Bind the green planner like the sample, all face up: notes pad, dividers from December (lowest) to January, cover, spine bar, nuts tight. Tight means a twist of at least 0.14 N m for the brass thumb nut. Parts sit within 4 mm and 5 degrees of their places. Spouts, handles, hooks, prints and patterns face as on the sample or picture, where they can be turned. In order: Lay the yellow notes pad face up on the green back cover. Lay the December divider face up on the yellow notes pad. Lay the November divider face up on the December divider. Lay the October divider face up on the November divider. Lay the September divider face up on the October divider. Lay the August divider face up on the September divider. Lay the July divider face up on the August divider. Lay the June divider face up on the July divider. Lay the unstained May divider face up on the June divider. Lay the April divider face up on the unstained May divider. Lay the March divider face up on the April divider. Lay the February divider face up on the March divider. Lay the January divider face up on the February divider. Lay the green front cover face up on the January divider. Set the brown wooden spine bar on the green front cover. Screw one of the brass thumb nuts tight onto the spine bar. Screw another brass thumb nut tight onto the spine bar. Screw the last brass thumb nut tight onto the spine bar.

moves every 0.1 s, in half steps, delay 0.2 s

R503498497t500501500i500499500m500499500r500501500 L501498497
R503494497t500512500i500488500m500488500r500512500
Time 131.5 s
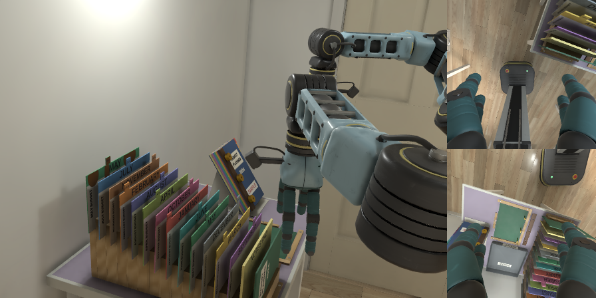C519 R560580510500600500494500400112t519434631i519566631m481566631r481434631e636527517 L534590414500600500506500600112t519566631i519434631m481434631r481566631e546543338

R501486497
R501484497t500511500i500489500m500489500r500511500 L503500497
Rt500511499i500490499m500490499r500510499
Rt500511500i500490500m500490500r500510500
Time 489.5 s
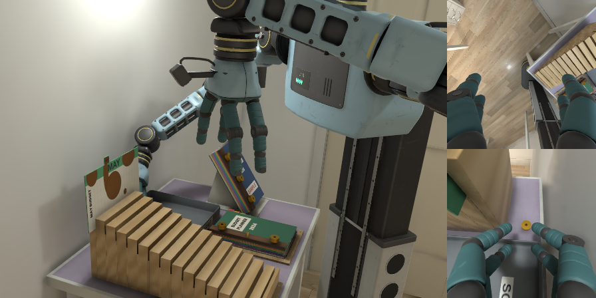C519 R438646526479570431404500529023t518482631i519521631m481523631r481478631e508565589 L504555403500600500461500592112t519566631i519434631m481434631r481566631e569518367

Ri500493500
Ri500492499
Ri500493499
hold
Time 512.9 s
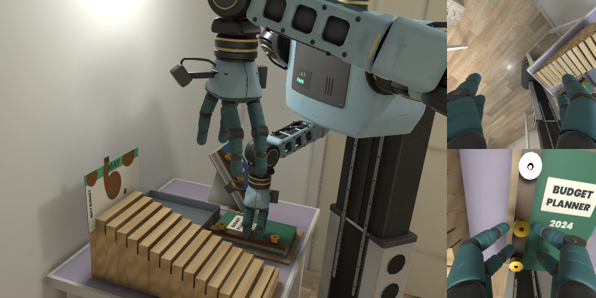C519 R529650512500600501513500599033t519475632i519524631m481519630r481481630e582574564 L504555403500600500461500592112t519566631i519434631m481434631r481566631e569518367

R490500520499360498500e388504579
R485500518499360498500e384500568
R482500515500360500500r500499500e384496555
R480500509500360500500
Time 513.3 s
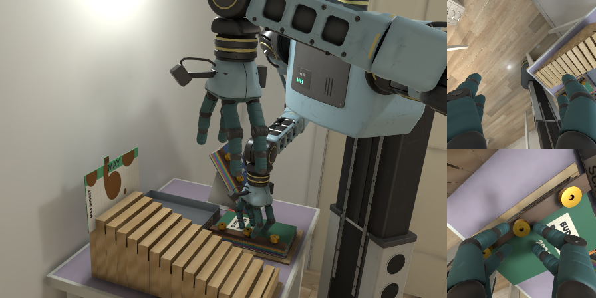C519 R528650516499600500435499576033t519475632i519524631m481523631r481477631e564576581 L504555403500600500461500592112t519566631i519434631m481434631r481566631e569518367

R480500505500360500500
R481500500499360498500
R482498496501360497500
R482498491502360499500
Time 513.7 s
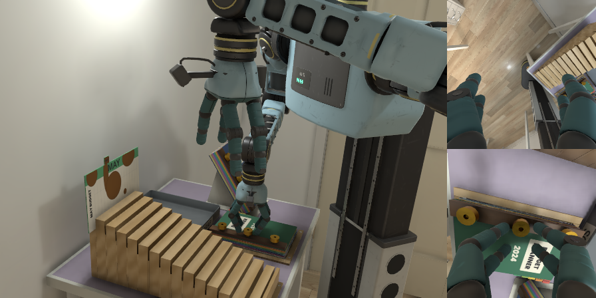C519 R525650518499600500400499502033t519475632i519524631m481524631r481476631e545575589 L504555403500600500461500592112t519566631i519434631m481434631r481566631e569518367

R485500486500360500500
R488500485500360500500
R492500482499360498500m500501500
R495498480499360498500
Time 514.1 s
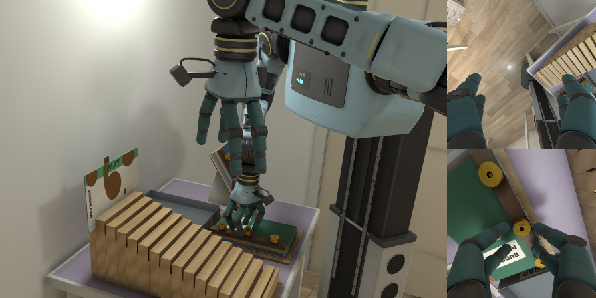C519 R522650516499600500432500427033t519475632i519524631m481524631r481476631e530574589 L504555403500600500461500592112t519566631i519434631m481434631r481566631e569518367

R499500479500360500500
R505500479500358500500
R511500482500358500500
R513498483502358499500
